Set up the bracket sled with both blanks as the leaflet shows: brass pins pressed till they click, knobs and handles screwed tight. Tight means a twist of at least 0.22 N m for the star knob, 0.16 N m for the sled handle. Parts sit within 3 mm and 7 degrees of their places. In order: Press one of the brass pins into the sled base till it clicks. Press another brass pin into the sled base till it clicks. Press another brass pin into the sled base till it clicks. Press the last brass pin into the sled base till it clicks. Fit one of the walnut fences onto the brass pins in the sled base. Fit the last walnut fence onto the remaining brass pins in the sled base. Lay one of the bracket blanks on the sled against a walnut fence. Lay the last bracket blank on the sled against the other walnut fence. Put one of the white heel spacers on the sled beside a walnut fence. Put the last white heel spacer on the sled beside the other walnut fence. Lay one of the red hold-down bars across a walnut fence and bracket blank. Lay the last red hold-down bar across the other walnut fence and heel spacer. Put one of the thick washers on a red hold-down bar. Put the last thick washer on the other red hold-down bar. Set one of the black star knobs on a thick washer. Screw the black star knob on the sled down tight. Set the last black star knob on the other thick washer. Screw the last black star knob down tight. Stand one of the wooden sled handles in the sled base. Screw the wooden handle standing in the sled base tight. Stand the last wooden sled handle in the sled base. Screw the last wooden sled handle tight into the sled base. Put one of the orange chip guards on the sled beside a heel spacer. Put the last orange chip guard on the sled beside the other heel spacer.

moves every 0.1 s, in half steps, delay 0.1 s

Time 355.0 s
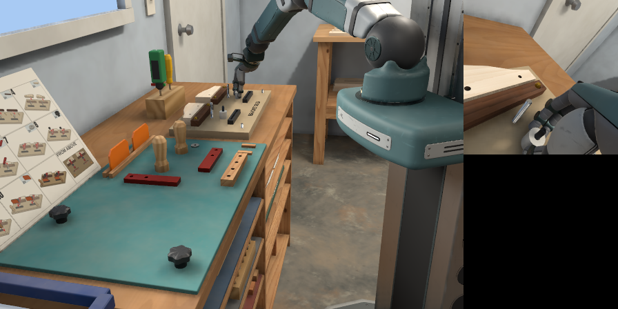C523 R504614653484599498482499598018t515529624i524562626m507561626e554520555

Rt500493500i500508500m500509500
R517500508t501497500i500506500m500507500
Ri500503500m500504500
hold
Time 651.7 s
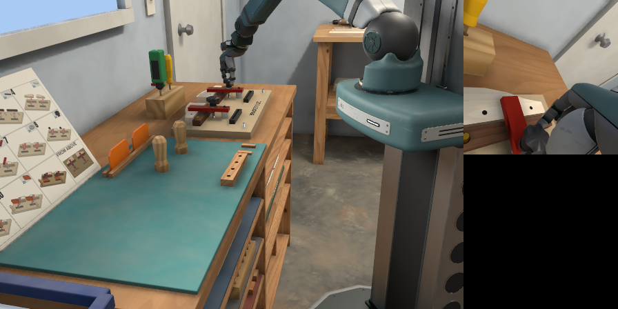C523 R495602655499600500453499589025t516519625i515575626m506544570e553506563

Rt482510499i515491500
Rt493512499i506489499
Rt505515499i496486497
Rt513517499i491483496
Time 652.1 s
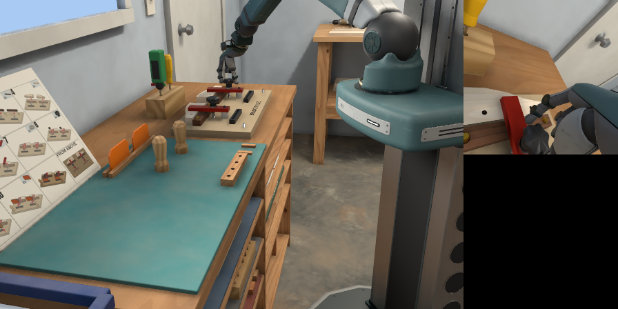C523 R495602655499600500453499589013t495528624i535566626m506544570e553506563

Rt515511500i492487496
R511500503t515510500
Rt515510499i491488496
Rt516512498i491488495
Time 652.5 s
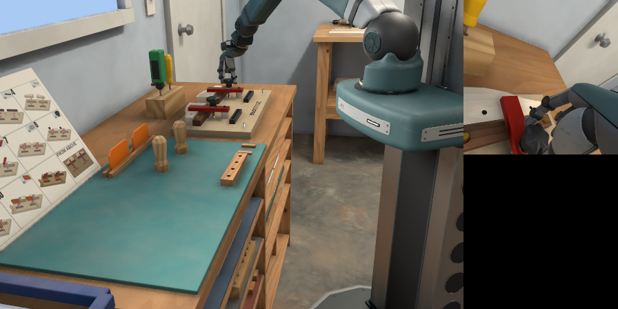C523 R495602656499600500454499589009t498530625i532563626m506544570e553506563

Rt516513497i490488495
Rt516514496i490487495
Rt517515495i491486495
Rt515517495i492484495
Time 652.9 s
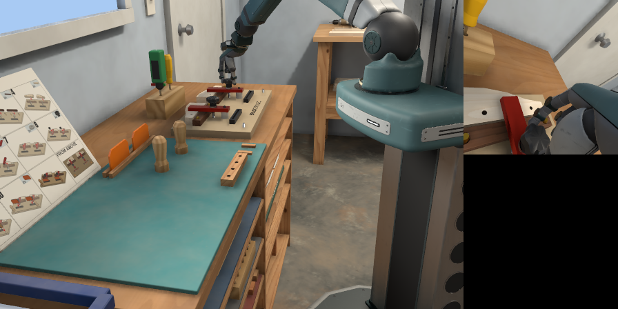C523 R495602656499600500453499589015t503526625i527567626m506544570e553506563

Rt513519494i495483495
Rt506500500i495501500
Rt503497500i498503500
Rt501496500i499504500
